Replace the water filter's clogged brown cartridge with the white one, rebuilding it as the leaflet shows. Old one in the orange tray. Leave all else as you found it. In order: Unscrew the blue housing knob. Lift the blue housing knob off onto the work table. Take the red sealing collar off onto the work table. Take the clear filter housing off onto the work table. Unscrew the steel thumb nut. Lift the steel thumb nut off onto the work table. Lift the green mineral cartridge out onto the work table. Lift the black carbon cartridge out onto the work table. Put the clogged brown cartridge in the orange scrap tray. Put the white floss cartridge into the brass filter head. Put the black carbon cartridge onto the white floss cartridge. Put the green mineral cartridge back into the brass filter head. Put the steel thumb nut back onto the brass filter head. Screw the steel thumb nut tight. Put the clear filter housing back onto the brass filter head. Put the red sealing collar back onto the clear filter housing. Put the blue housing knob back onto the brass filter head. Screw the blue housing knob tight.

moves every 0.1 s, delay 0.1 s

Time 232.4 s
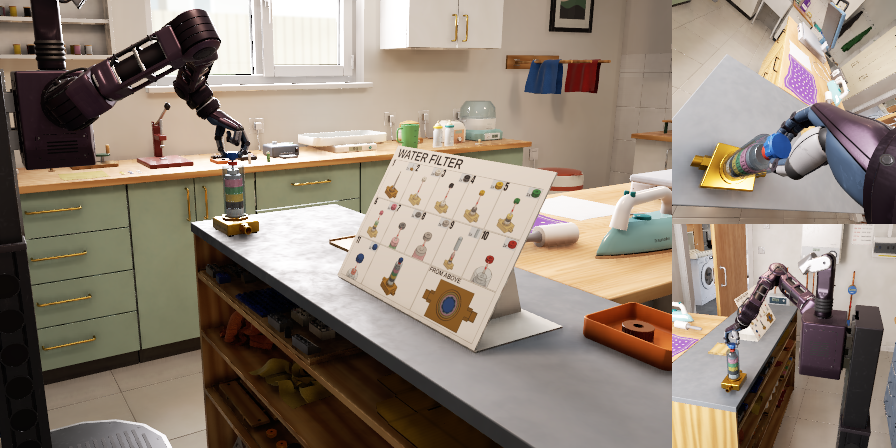C514 R433548659500600499600500501029t511520604i520562605m506561605r491536547l482535543e424471601

R498499500499552499500e462463561
R498499501500552499500e472483551
R498500501500549499500e479495541
R499500501500541500500
R499499501500531500500t501512498i499493499m500495499e491502521
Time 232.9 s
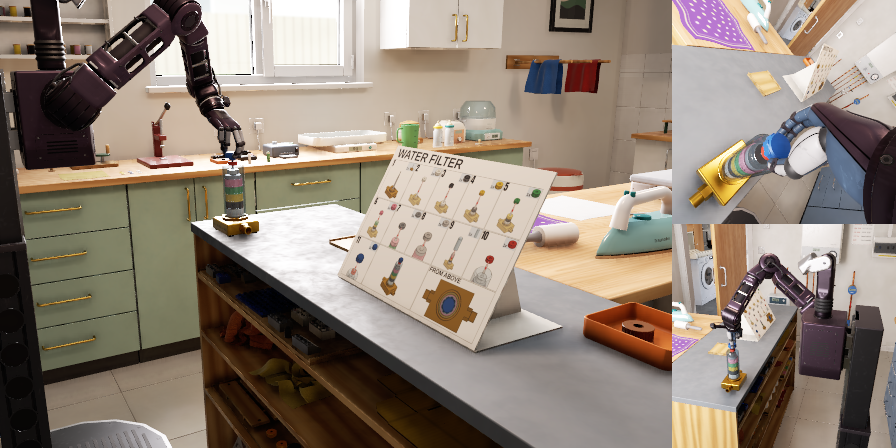C514 R433547659500600499565499424029t512519604i520561605m506560604r491536547l482535543e411462625

R499500501500518500500t500504500i500498500m500498500
R499500500500507500500t500499500i500502500m500501500
R498500500t501497500i500504500m500503500
R499500500500500500500t501495500i500505500m500505500
Rt501493500i500506500m500507500r500500501l500500502
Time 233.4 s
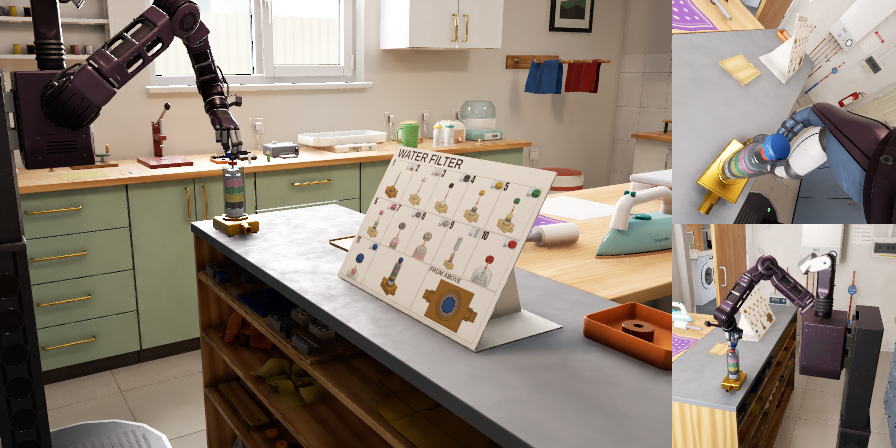C514 R433547659500600499552499415036t512516605i520565605m506563605r491536547l482535543e410463628

Ri500503500m500505500r500498505l500499503
Rt501497500r500499504l500498505
R498499500500498500500l500499503
R498499500500487500500r500500502l500500502
R499500501500474500500l501500501
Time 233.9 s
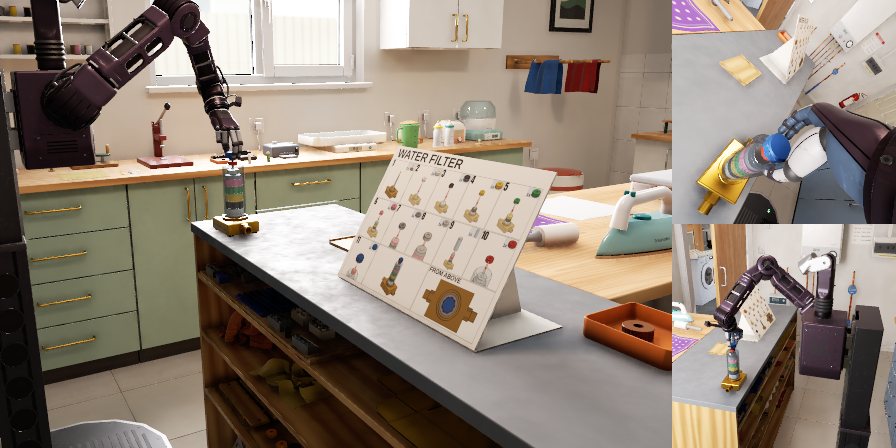C514 R433547659500600499558499418045t513510605i520568605m506568605r491534552l481533548e410462627

R499500500500460500500r500500502l501500501
R499499500500449500500l501500501e508493467
R499499500500443500500r500500502l500500501e515498456
R499499500501442500500l500500501e524510445
R499500500501442501500l500500501e533527433
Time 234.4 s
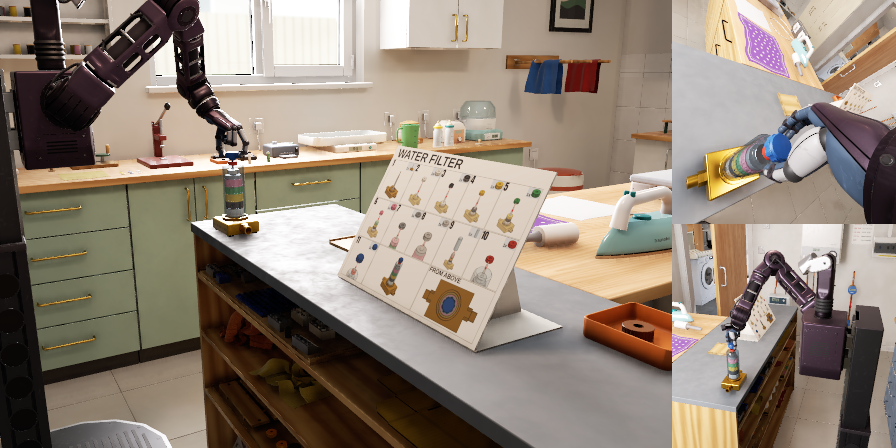C514 R433547659500600499600500492045t513510605i520568605m506568605r491534555l482533549e416461609

R499500501501442501500e536545425
R500500500501442500500e530557425
R501500500501443500500e516549435
R501500500500447500500
R500500501500453500500
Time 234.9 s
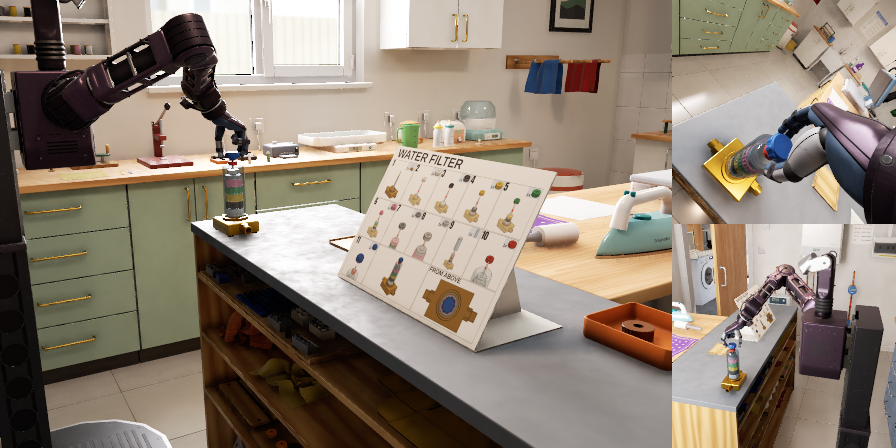C514 R433548659500600499560501580045t513510605i520568605m506568605r491534555l482533550e427481577

R499500501501456500500
R500499501501457500500e504522486
R501499501501458500500e509534492
R501500500500455500500e513543501
R500501500500449500500
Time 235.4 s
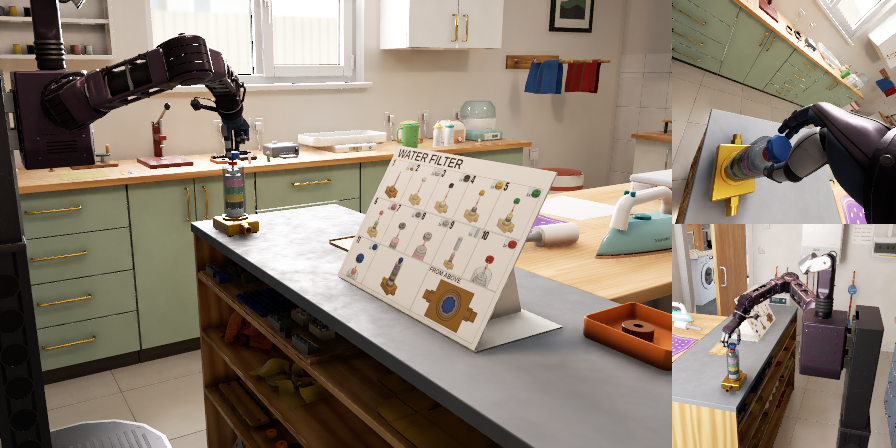C514 R434547659500600500489500599045t513510605i520568605m506568605r491534555l482533550e429494572

R499500501500444501500t500510500i500490500m500490500
R498499502501442501500t500505500i499497500m499498500
R498499502501446500500i500497500m500497500e509507538
R498500501501456500500t500504500i500495500e505497534
R499499500500472500500i500495500m500500501e502491525
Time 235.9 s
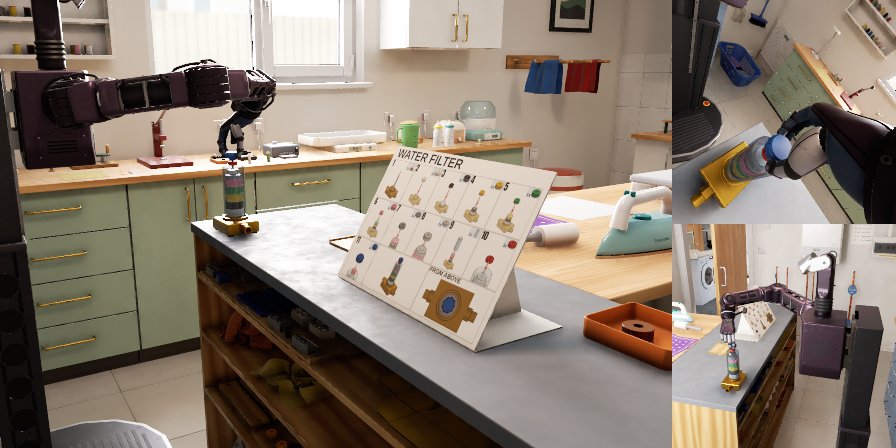C514 R434548660498600500414499552035t513516605i520562605m506564605r491534555l482533550e435502588

R499499500500487500500t499500500i500498500m500501500
R499500500500503499500t499506498i499498499m500497499
R498500500499518499500t499512497i499495499m500494498r500500498l501500498
R499500500499534499500t500517496i499493499m499492498
R499499501500547499500r500500498e491489463
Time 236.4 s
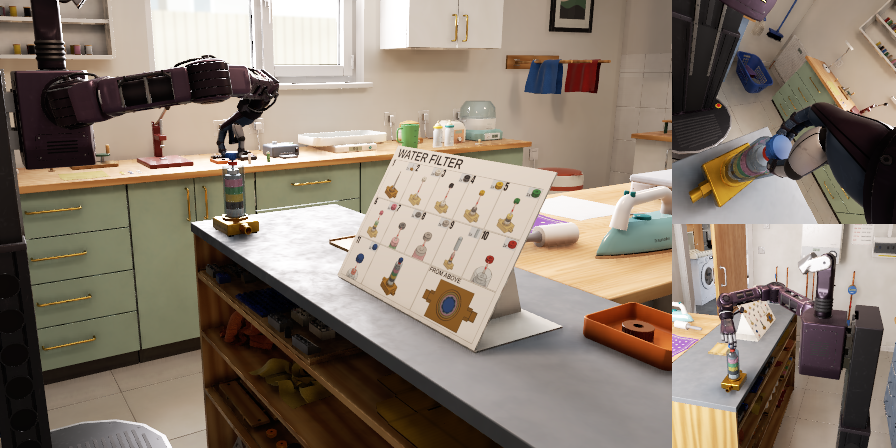C514 R434548659499600499422500562030t512519604i520561605m505562605r491534554l482533548e434500585

R499499501500553499500t502516496i499491498m500492498r500500498l501500498
R499500501500554499500t502514497m500493499r500500498
R499500501500552500500t502515496m500492498r500500498l500500498e486472479
R499499501500547500500r500500498l500500498
R499500501500543500500r500500498e491476497
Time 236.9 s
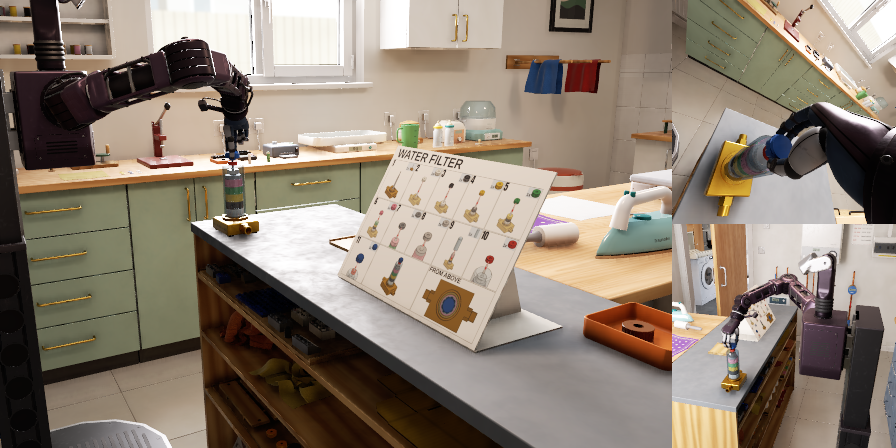C514 R433548659500600500500500600029t513519604i521561605m505561605r492534551l482533546e428488573

R499500501500543500500r500500498l500501498e498495500
R500500501500546500500e505507505
R500500501500549500500r500501498
R500499501500553499500e506491531
R500499501500556499500e502478546
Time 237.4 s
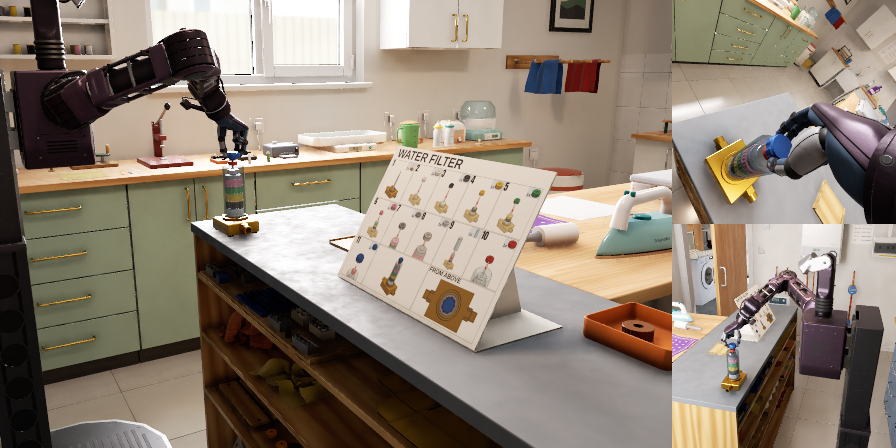C514 R433548659500600500573501569029t513519604i521561605m505561605r492535548l482534544e429486579

R499500501500558499500e493463559
R499500501500558500500r500501499l500501499e479450568
R499500500499559500500t501510498i498494499m500496499e467449572
R500499500499559499500e461458569
R500499499499559499500e469478558
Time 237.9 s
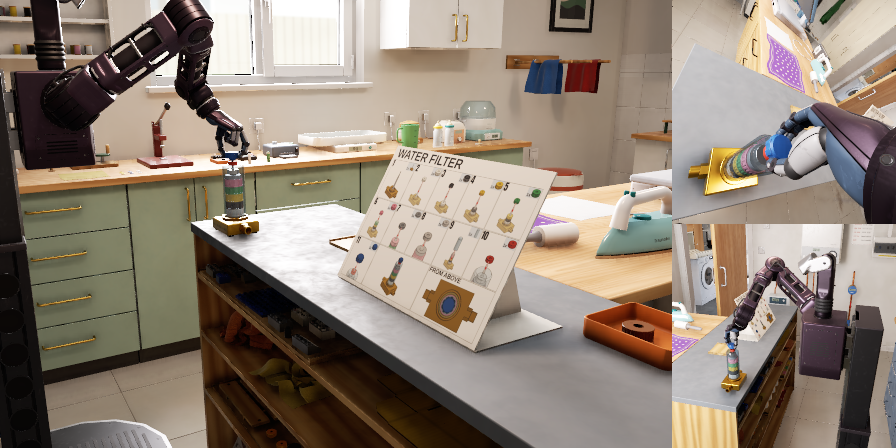C514 R434548660500600499597500474030t514518604i520561605m505561605r492536547l482535543e418464612

R499499499500556499500t500513498i499493499m500495499e478492546
R499500499500546500500t501515497m500494499e486500534
R499500499500534500500t500511498i499495499m500496499e489501524
R498499499500518500500t501503500i500499500m500499500
R498499499500507500500t501499500i500502500m500502500
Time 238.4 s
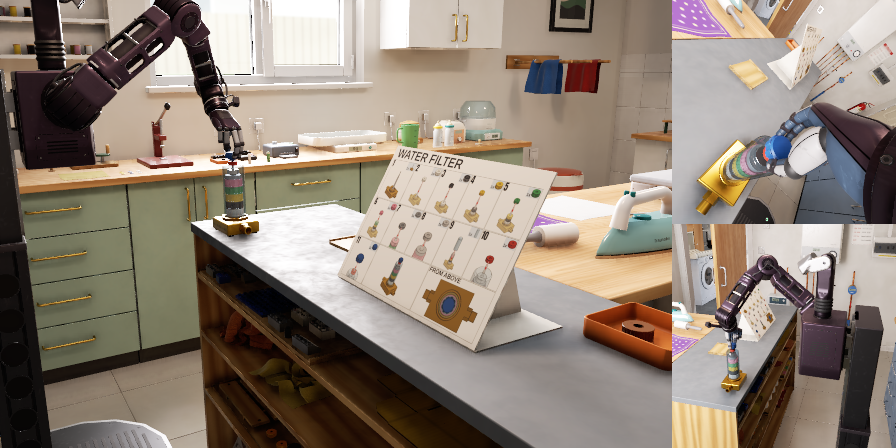C514 R434548660500600499556499417031t513517605i520560605m505561605r492536547l482535543e411463628

Rt501497500i500504500m500504500
Rt500495500i500506500m500506500
Rt500494500i500506500r500498502l500499501
R499500501t499496500m500503500r500498505l500498504
Rr500499504l500499503
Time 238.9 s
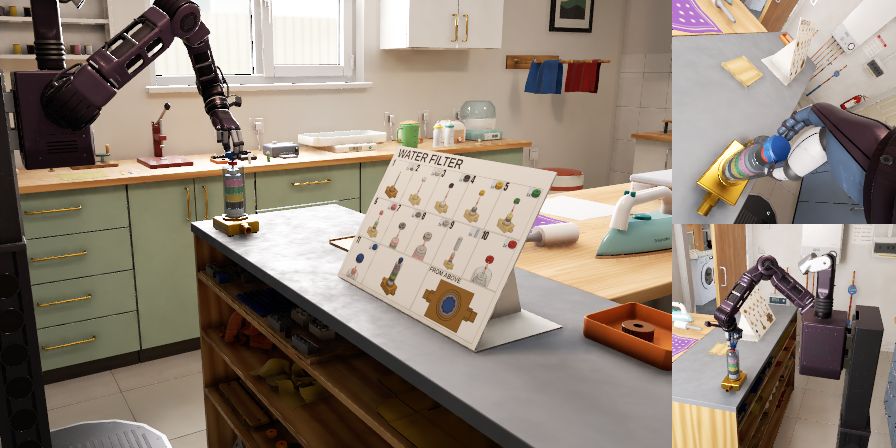C514 R434548659500600499554499416044t513511605i520567605m505567605r492534549l482534544e411463628

R499500501500497500500m500501500
R499500500500486500500r500500502l501499503
R499499500500473500500
R498499500500458500500r500500502
R498499500500448500500r500500502l500500501e510494465
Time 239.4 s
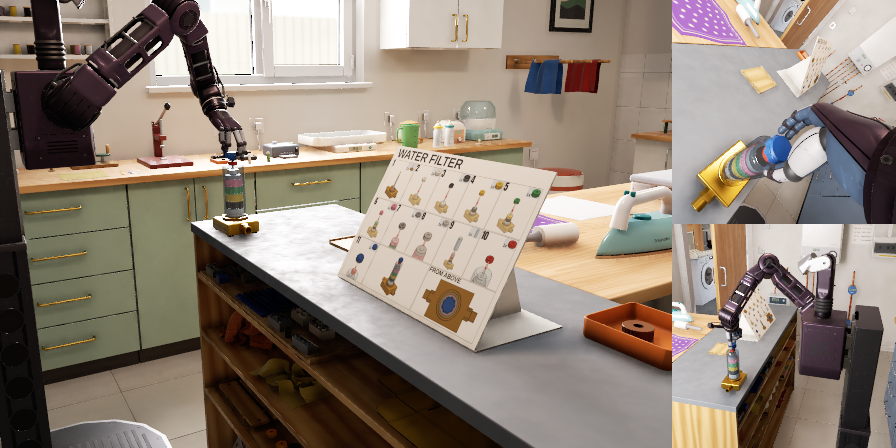C514 R434548660500600499580499440045t513510605i520568605m505568605r492534553l482532549e411460623

R498500500500444500500l500500501e517501454
R499500500501443501500r500500502e526513443
R499500500501443501500l500500501e533530432
R499499501501442500500e535547425
R500500500501443500500e527557426
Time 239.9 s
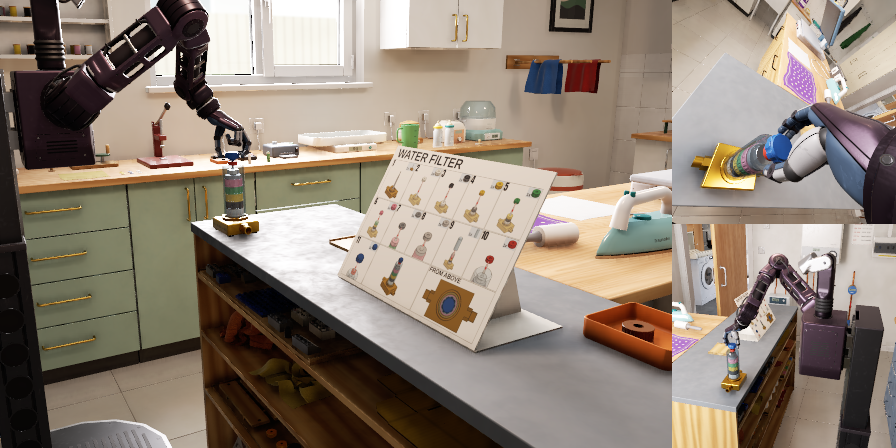C514 R433548660500600499593501536045t513510605i520568605m505568605r492534556l482532550e424470593

R501500500501444500500
R500500500500449500500
R499500501500453500500
R499500501500456501500e500514482
R501499501501458501500e505525485
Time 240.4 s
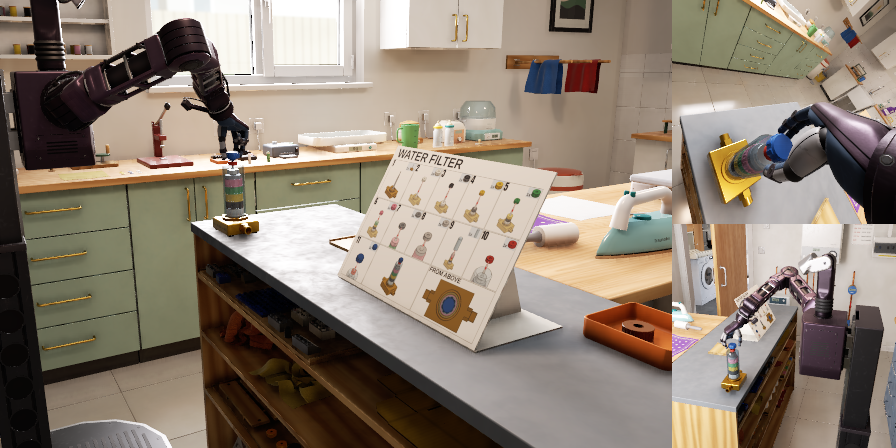C514 R433548659500600499530501595045t513510605i520568605m505568605r492534556l482532550e426484573

R501499501501459500500e510538492
R500500501501455500500e512541500
R499501500500449500500t500501500i500499500m500499500
R499500501500445500500t500508500i500492500m500492500
R498499502501443500500t500506500i499497500m500497500r500500499
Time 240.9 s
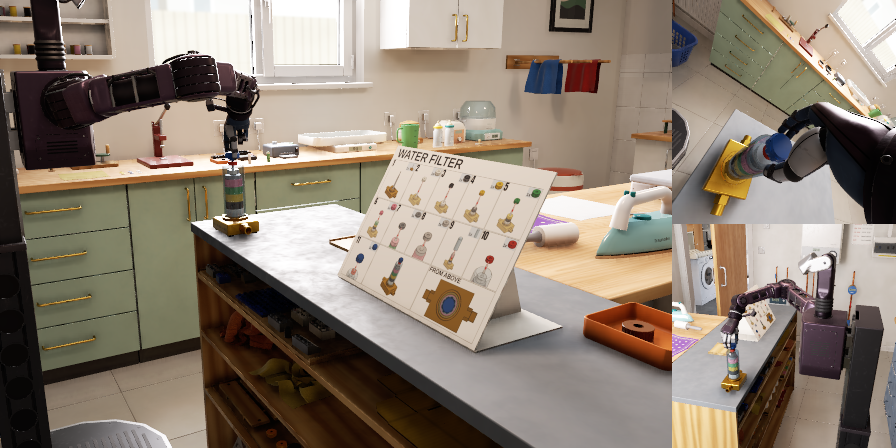C514 R434548659499600499451500587041t513512605i520566605m505566605r492534556l482532550e432500577

R498499502501448501500i500495500m500495500r499500500e509507538
R498500501500459500500t500504500i500494500m500495500r499500500e505497533
R498499500500473500500t500499500i500495500r500500501
Rt500504499i500499499m500499499r501500500
R499500499500505499500t500510498i499497499m500498499r500500498l500501498e499497495
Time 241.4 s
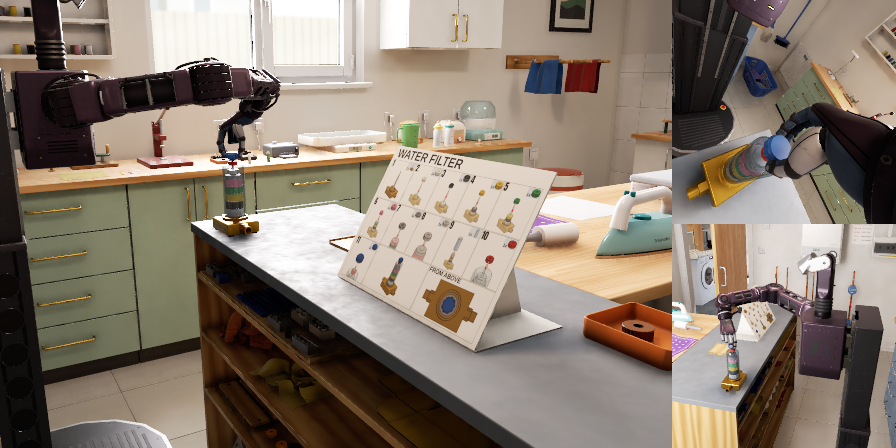C514 R433548660498600500409498542033t513515605i520560606m505560605r492534556l482532550e435502591

R499500499500520499500t501516496i499495498m500496498l501500498
R499499499500535499500t501515497i499493499m500494498r500500497l501500498
R498500500499548499500t503514497m500493498l501501498e491489463
R498499500499553499500i499492499m500492498r500500498l501500498
R498499500500553500500r500500498l500500498e487479470
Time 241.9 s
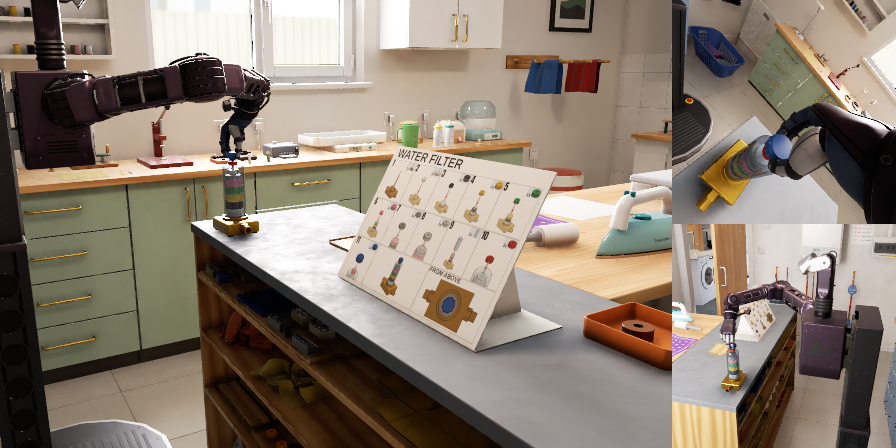C514 R434548659500600499452501588030t511519604i520561605m505561605r492534552l483533547e432497577

R499500500501550500500t504514497r500500498l500500498
R498500500501547500500
R497500500500544500500i499492498r500500498l500501498e493483495
R497500500499544500500e499496501
R498500501499547499500
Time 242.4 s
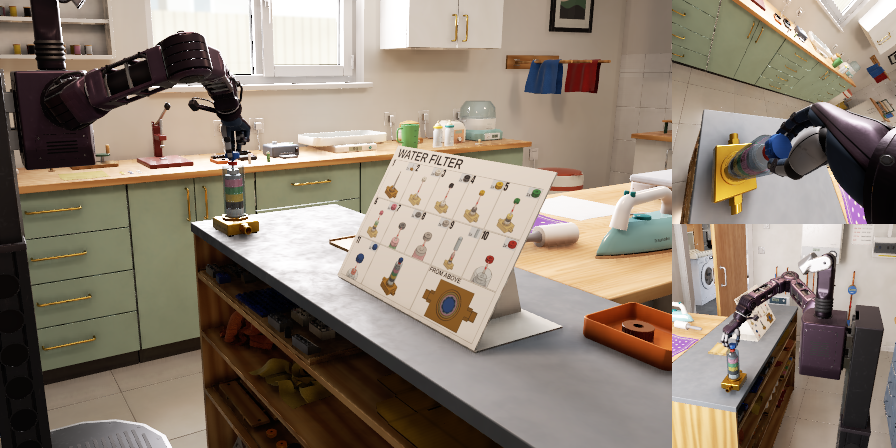C514 R434548659499600499531501595029t512519604i520561605m505561605r492534549l482534544e428489572

R498500501500551499500r500501498l500501499
R498499501500555499500
R498500502500557499500e501475549
R498500502499557499500e490456562
R498499501499558499500r500501499e477446570
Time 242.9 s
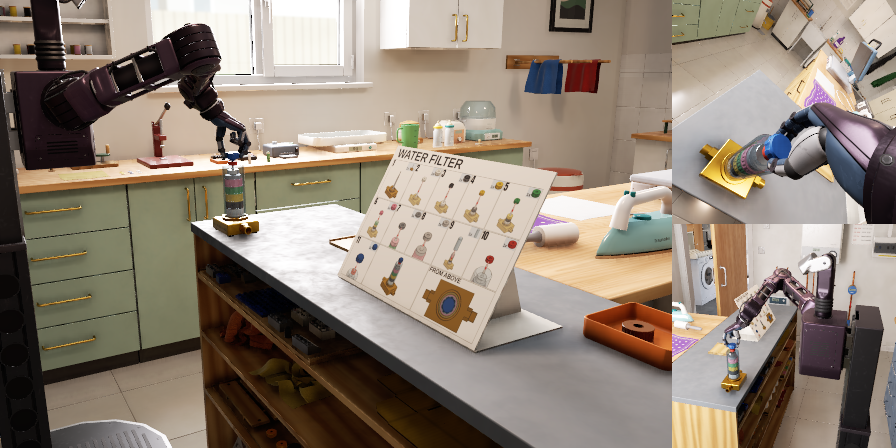C514 R434548659499600500595501531029t512519604i520561605m505560605r492534548l482535543e428479591

R498500501499558499500e467450572
R499500501499559498500e460458571
R500499501499558498500e467477560
R500499501499555499500e478494546
R500499501499545500500e485500533
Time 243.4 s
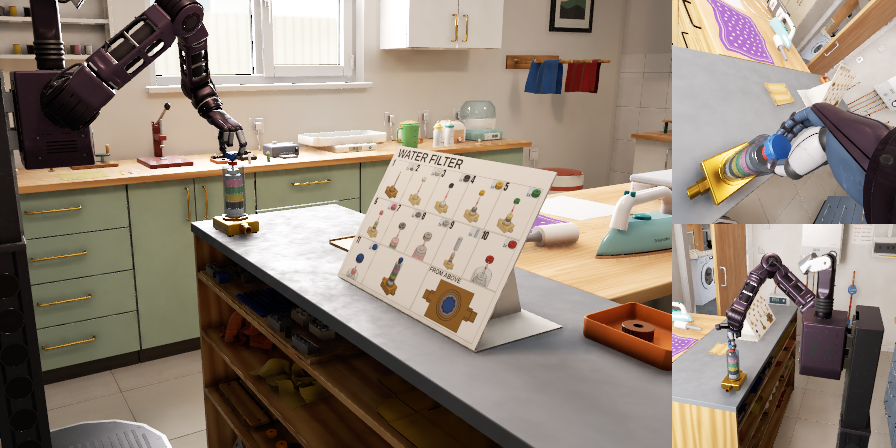C514 R433548659500600499577499437030t512518604i520560605m505560605r492535547l482535543e413462622

R500499501500532500500t502509498i499496499m500496499
R500499500500517499500t501502500i500499500m500499500
Rt501498500i500502500m500502500
Rt501497500i500504500m500504500
R499500501t501494500i500508500m500507500r500500501l500500501
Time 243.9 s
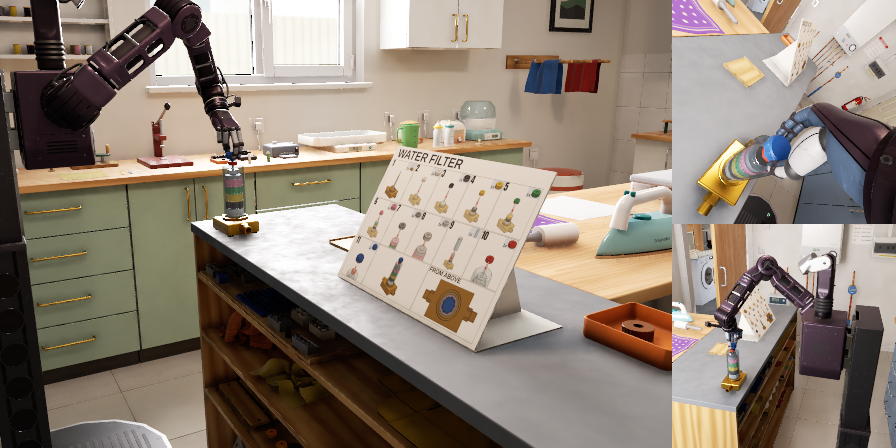C514 R434548659500600499555499417035t512515604i520562605m505562605r492535547l482535543e411463627

Rt501494500i500505500r500498503l500499503
Rt501496500i500503500r500499505
Rr500499503l500499504
R498499500500495500500r500500502
R499499500500484500500r500500502l500500502
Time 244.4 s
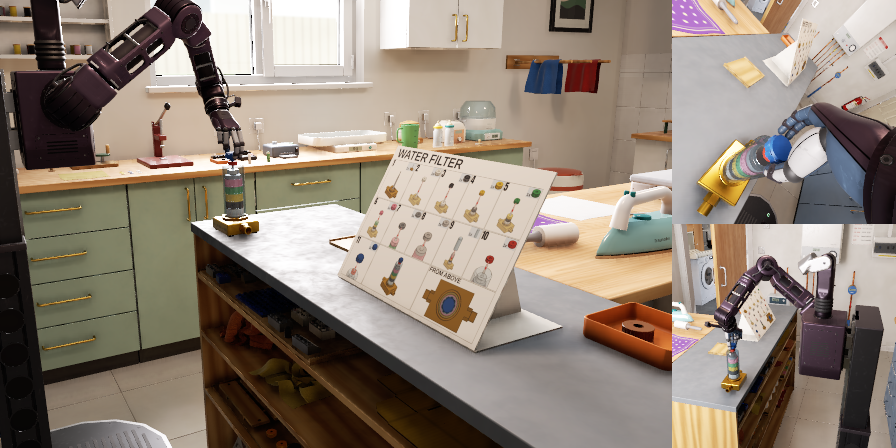C514 R434548659500600499557499418045t513510604i520567605m505568605r492534551l482534547e411463627

R499499500500470500500t500501500
R499500500500456500500r500500502l500500501
R498500500500447500500r500500503l501499502e510495463
R498500500500443501500
R498499500501442501500e527516440
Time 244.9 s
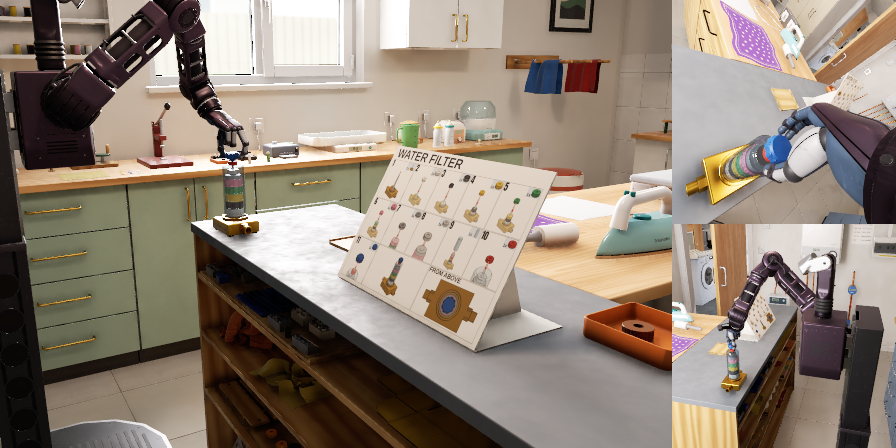C514 R434548659500600499598500481045t513511604i520568605m505568605r492534555l482533550e414460613

R499499501501442501500e536536428
R500500500501443500500e536553423
R501501499501444500500e523555430
R500500500501445500500e510543442
R499499501501449500500
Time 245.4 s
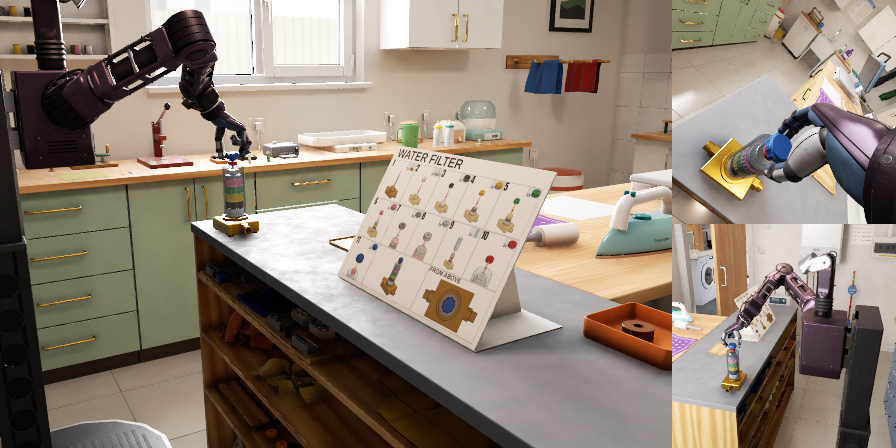C514 R434548659500600500568501573044t513511604i520568605m505568605r492534556l482533550e427481579

R499499501500454500500
R500500501500457500500
R501500501501458500500e505526490
R501500501501458500500e511542495
R500500500500453500500
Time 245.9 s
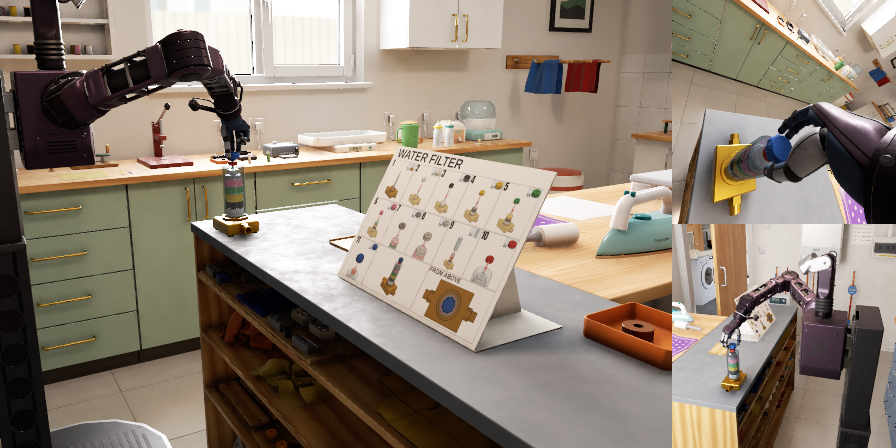C514 R434548659500600500498500600044t513511604i520568605m505568605r492534556l482533550e429493571

R499500500500446501500t500505500i500495500m500495500
R498500502500442501500t500510500m500490500
R497500502501443500500t500505500i500495500m500495500
R498500501501451500500t500504500i500495500m500500499e507502536
R498500500501462500500t500499500m500502500e504492533
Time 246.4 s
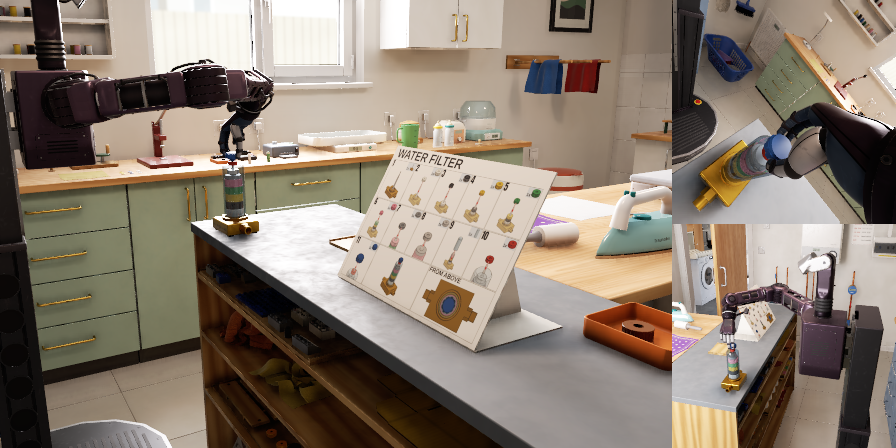C514 R434548660498600500418499558033t513516605i520562605m505563605r492534556l482533550e434502586

R498498500500478500500t500502500i499500500m500498500
R498499500500493499500t500507498i499498499m500495499r500500499l500500499
R499500500500510499500t500509499r500500497l500500498
R499500500500524499500i500497500m500496499
R499499500499540500500t500509498i500496500l501500498e493491467
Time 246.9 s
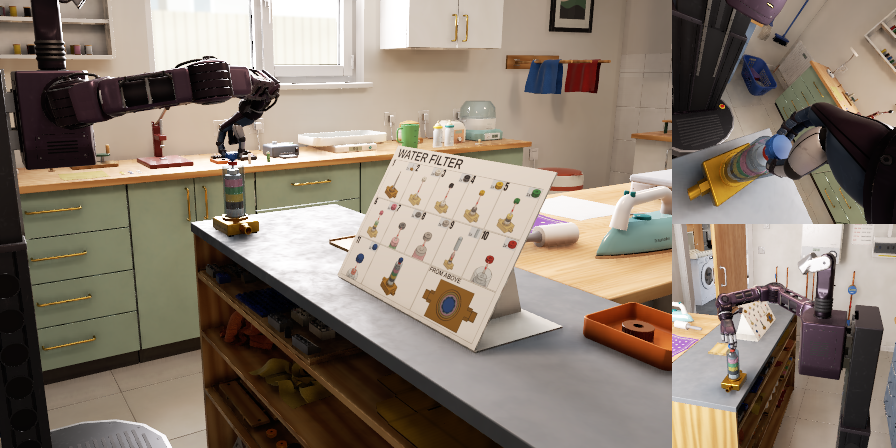C514 R434548659499600500416499555031t513518605i520562605m505561605r492534553l482533548e434500587

R499499500499551500500t501510498i499495500m500494499r500500498l501500498
R499500500500555499500t501511497i499495499r500500498
R499500501500554499500t501512497i499493499m499492498r500500498l500500498e487478473
R499500501500549500500t501514496i499492498m499491497r499500498l500500498
R499500501500545500500r499500498
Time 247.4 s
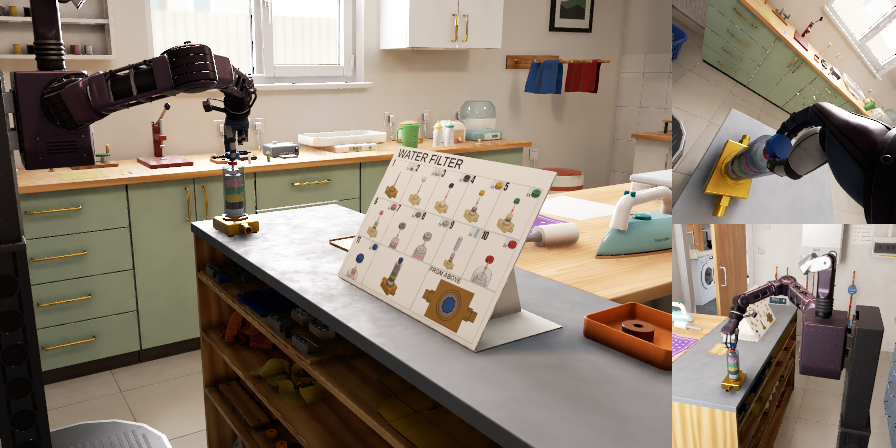C514 R434548659500600500490500600030t513519604i520561605m505561605r492534550l483533546e429491573

R499500500500543500500r500500498l500500498e493481499
R499500500500543500500t502514497r500501498e500498502
R499499500500546500500e505506509
R500499500500551499500
R500500501499555499500e505486538
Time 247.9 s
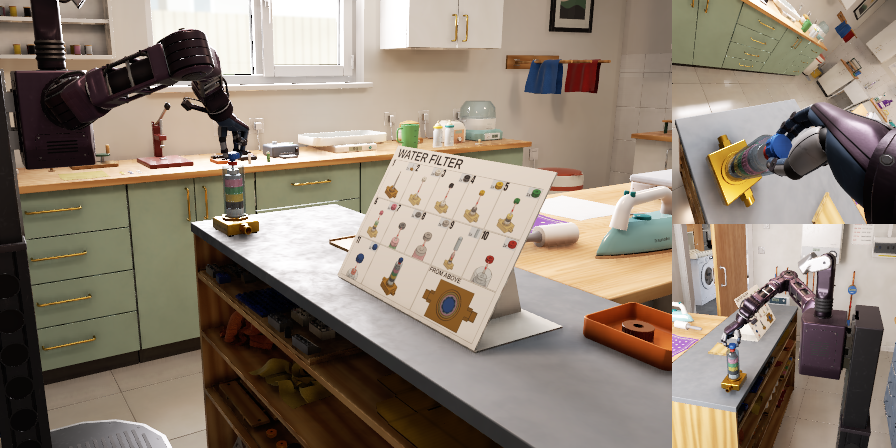C514 R433548659499600500564500577030t514519604i520561605m505561605r492534548l482533544e429487576

R499500501499558499500e499471553
R499499501500559500500e487456565
R499499501500558500500e475449569
R499500500499558499500t499509498i499496499m500495499r500501499l500501500e465452571
R499499500499558499500e463466566
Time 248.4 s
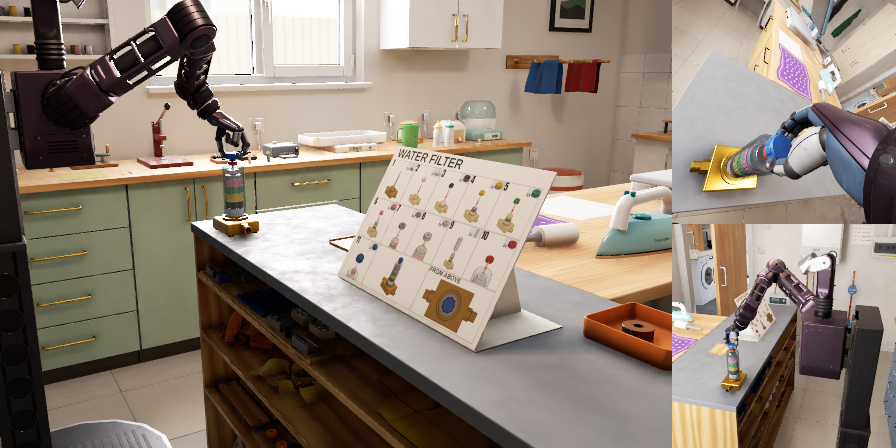C514 R434548660500600499599500486030t514518604i520561605m505560605r492535548l482533544e421466608

R499499500500558499500t499511498e474486553
R499499500500553499500t500513497i499495499r500501499l500501499e481497542
R499500499500542500500t501515497i499494499m500493498e487501530
R498499499500528500500t501507499i499497500m500497499
R498499499500514500500t501500500i500501500m500501500r500499500l500499501e496501509
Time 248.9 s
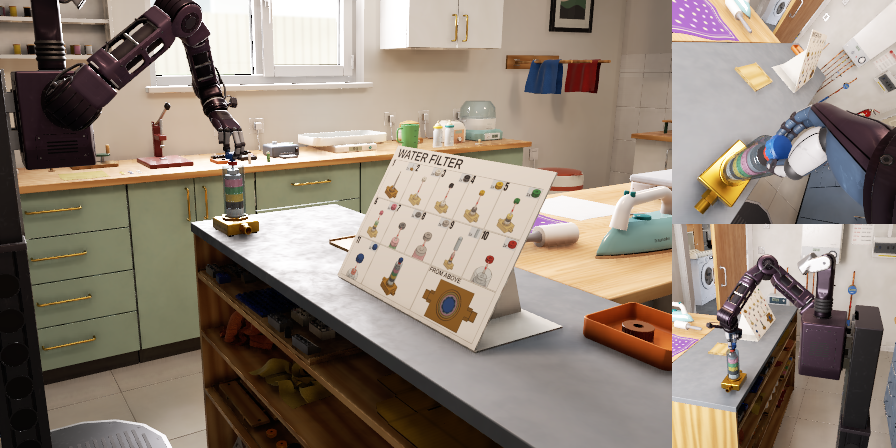C514 R434548660500600499557499418030t513518604i520561605m505561605r492536547l482535543e411463627

Rt500498500i500502500m500502500
Rt500496500i500505500m500504500
Rt500494500i500507500m500506500r500500501l500500501
Ri500505500r500499505l501499502
Rl501499504
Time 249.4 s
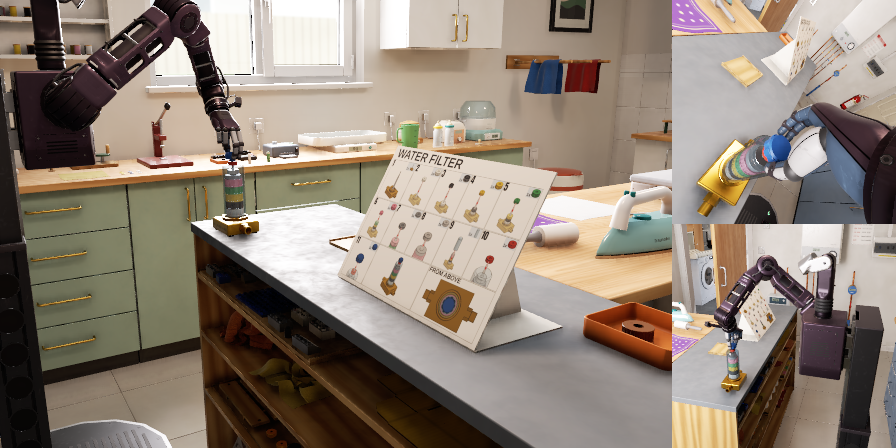C514 R434548659500600499554499416043t513511604i520567605m505567605r492535549l482533544e411463628

Rt500499500
R499500501500493500500r500500502
R499500501500481500500r500500502l500500501
R499499500500467500500l500500502
R498499499500453500500r500500502e507492471
